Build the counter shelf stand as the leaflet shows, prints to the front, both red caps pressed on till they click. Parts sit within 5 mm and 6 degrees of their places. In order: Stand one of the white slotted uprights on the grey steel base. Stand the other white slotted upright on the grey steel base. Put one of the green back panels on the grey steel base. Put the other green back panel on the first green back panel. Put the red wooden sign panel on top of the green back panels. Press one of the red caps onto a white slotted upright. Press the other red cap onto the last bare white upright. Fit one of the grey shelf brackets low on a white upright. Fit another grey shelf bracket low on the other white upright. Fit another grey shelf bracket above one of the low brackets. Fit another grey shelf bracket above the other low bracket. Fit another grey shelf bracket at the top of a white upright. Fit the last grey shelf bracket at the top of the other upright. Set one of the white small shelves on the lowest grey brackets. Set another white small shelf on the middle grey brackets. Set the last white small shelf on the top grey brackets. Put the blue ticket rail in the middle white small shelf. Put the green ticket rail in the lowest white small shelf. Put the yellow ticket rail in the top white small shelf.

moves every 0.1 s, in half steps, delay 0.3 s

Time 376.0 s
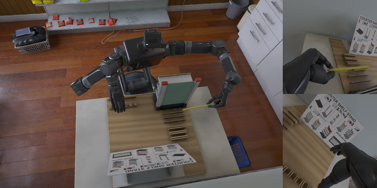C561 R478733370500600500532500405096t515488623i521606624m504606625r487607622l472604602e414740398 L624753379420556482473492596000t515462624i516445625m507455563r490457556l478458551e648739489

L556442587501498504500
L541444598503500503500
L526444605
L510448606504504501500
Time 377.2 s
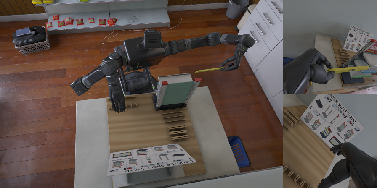C561 R478733370500600500532500405096t515488623i521606624m504606625r487607622l472604602e414740398 L635723430417553483473488596000t515462624i516445625m507455563r490457556l478458551e648746516

L381478476497504503500
L385484464e505476475
L388488459497502503500
L396494454497502503500
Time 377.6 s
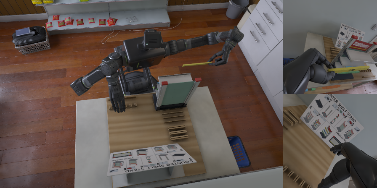C561 R478733370500600500532500405096t515488623i521606624m504606625r487607622l472604602e414740398 L610716431416553486476489597000t515462624i516445625m507455563r490457556l478458551e647745518

L408496457494500502500
L426498459494500502500
L441502462
L461506471
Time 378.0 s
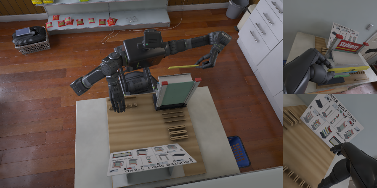C561 R478733370500600500532500405096t515488623i521606624m504606625r487607622l472604602e414740398 L589715423415551486478491597000t515462624i516445625m507455563r490457556l478458551e647739511

L474508479
L488504489
L495500497
hold
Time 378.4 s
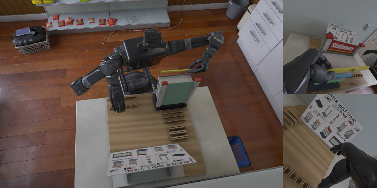C561 R478733370500600500532500405096t515488623i521606624m504606625r487607622l472604602e414740399 L580716416415551485478492597000t515462624i516445625m507455563r490457556l478458551e647734506

hold
hold
L501498497504502499500
L503500491507506496500
